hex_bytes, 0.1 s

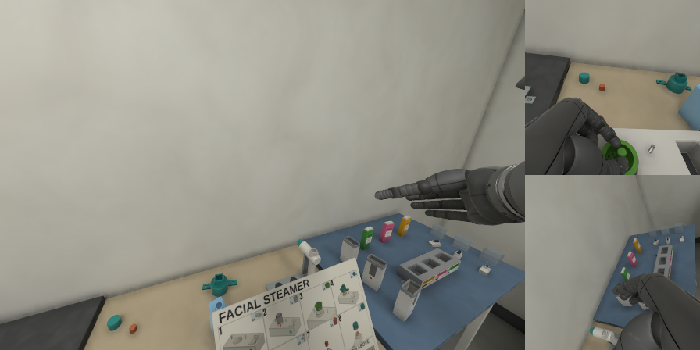R 253 130 295, -50 49 72, 86 15 49, 96, tips 15 -12 123, 21 106 124, 4 106 125, -13 107 122, -28 104 102. L -311 557 144, 59 71 39, 57 -2 -82, 6, tips 16 -31 125, 17 -59 126, 6 -45 63, -10 -43 56, -22 -42 51. Base. Head -20 16. Camera 664, 0 32 95, 100 -1 0

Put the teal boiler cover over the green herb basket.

80080080080080080000080080080080080080080080080080080080080080080085D7DA78D800800800C6C7F684A8007F37B980180080D84080080D80D80080080D800800800800800
